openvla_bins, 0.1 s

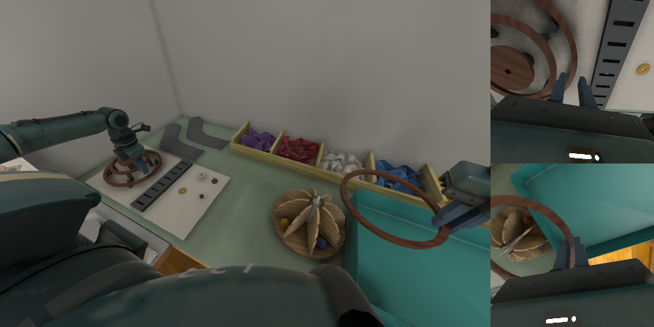R 386 115 313, 0 73 68, 81 40 -43, 10. L -389 21 622, 0 73 68, 82 39 -42, 24. Base. Head 26 43. Camera 1324, 0 -73 -68

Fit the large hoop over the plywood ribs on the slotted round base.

128 128 128 128 128 128 1 128 130 130 128 128 128 55 128 128 128 128 128
